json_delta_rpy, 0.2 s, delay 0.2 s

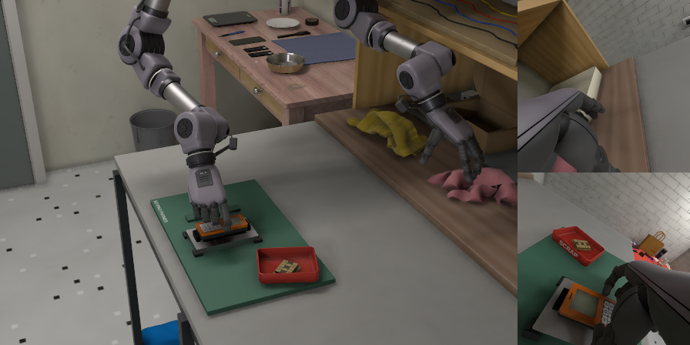R 362 -440 47, 5 6 -100, 87 -49 1, 26, tips 15 18 108, 23 74 110, 5 45 63, -12 42 56, -28 40 51. L 642 -2 141, 1 -1 -100, -99 -14 -1, 96, tips 15 12 123, 26 -105 124, 5 -106 125, -16 -106 122, -40 -102 103. Base. Camera 1384 -1250 890, -65 59 -48, 68 74 -1

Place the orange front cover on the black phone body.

{"right": {"grip": 0.30, "thumb": {"thumb_x": 0.1, "thumb_y": -1.2, "thumb_z": 0.0}, "index": {"index_x": 0.0, "index_y": 1.1, "index_z": 0.1}}}
